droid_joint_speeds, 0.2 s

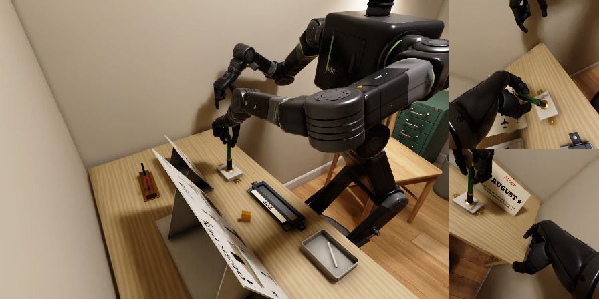R joints 0 46 6 130 50 -84 9, 370 -307 172, 0 0 -100, 95 30 0, 42, tips 15 8 124, 15 85 126, 6 44 74, -10 40 66, -22 39 60. L joints 85 23 -103 102 70 -41 20, 418 -52 145, 0 1 -100, -40 92 1, 18, tips 15 -30 124, 24 -64 125, 6 -63 125, -9 -40 66, -21 -39 60. Torso joints 368. Base. Camera 596 679 633, -18 -80 -57, -97 23 -3

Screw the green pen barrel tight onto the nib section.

[0.00, 0.00, 0.00, 0.00, 0.00, 0.00, 0.00, 0.56, 0.000, 0.000, 0.000, 0.000, 0.000, 0.000, 0.000, 0.000, 0.000, 0.000, 0.000, 0.000, 0.000, 0.000, 0.000, -0.26, -0.09, 0.23, 0.37, -1.38, -1.00, 2.27, 0.81, 0.000, 0.000, 0.000, 0.000, 0.000, 0.000, 0.000, 0.000, 0.000, 0.000, 0.000, 0.000, 0.000, 0.000, 0.000, 0.000, 0.000, 0.000, 0.00]
